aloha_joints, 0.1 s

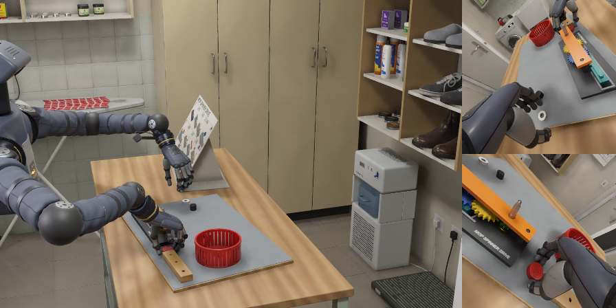R joints 78 60 -94 121 47 -56 54, 499 -189 28, 0 0 -100, 94 34 0, 37, tips 15 21 124, 24 73 125, 6 72 125, -10 40 66, -22 39 59. L joints 66 50 -65 98 87 -63 -18, 557 172 78, 0 0 -100, -51 86 0, 45, tips 15 -17 124, 21 -77 126, 4 -77 125, -12 -78 122, -27 -80 109. Torso joints 677. Base. Camera 399 -1708 828, 18 93 -32, 98 -19 -1
[1.151, 0.874, -1.126, 1.703, 1.518, -1.096, -0.323, 0.47, 0.015, -0.017, 0.124, 0.021, -0.077, 0.126, 0.004, -0.077, 0.125, -0.012, -0.078, 0.122, -0.027, -0.080, 0.109, 1.362, 1.044, -1.649, 2.118, 0.821, -0.971, 0.948, 0.38, 0.015, 0.021, 0.124, 0.024, 0.073, 0.125, 0.006, 0.072, 0.125, -0.010, 0.040, 0.066, -0.022, 0.039, 0.059, 0.677, 0.000, 0.000, 0.000]

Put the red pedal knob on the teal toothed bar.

[1.151, 0.874, -1.126, 1.703, 1.518, -1.096, -0.323, 0.47, 0.015, -0.016, 0.124, 0.021, -0.077, 0.126, 0.004, -0.077, 0.125, -0.012, -0.078, 0.122, -0.027, -0.080, 0.109, 1.362, 1.044, -1.649, 2.118, 0.822, -0.971, 0.948, 0.30, 0.015, 0.025, 0.124, 0.024, 0.068, 0.125, 0.006, 0.067, 0.125, -0.010, 0.040, 0.065, -0.021, 0.039, 0.059, 0.677, 0.000, 0.000, 0.000]
